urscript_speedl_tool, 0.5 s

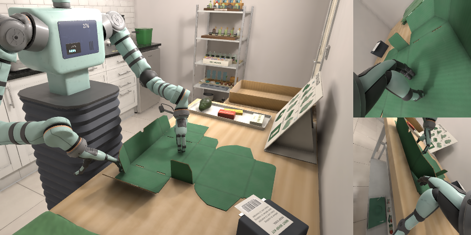R -247 517 673, 0 100 0, 97 0 26, 81, tips 13 -31 89, 18 110 90, 3 110 91. L 23 511 855, -1 100 5, -16 -5 99, 41, tips 13 -12 104, 18 -66 105, 3 -66 105. Base. Camera 528, 1 41 91, 100 -2 0

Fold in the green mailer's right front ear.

speedl(in_tool([-0.004, 0.131, -0.037, 0.04, 0.03, -0.50]), a=5) # right
rq_move(0) # right
set_thumb([0.000, 0.000, 0.000]) # right
set_index([0.000, 0.000, 0.000]) # right
set_middle([0.001, 0.002, 0.000]) # right
speedl(in_tool([0.000, -0.001, 0.000, 0.00, 0.00, 0.00]), a=5) # left
rq_move(121) # left
set_thumb([0.000, 0.000, 0.000]) # left
set_index([0.000, 0.000, 0.000]) # left
set_middle([-0.001, 0.002, -0.001]) # left
set_base([0.000, 0.000, 0.000])
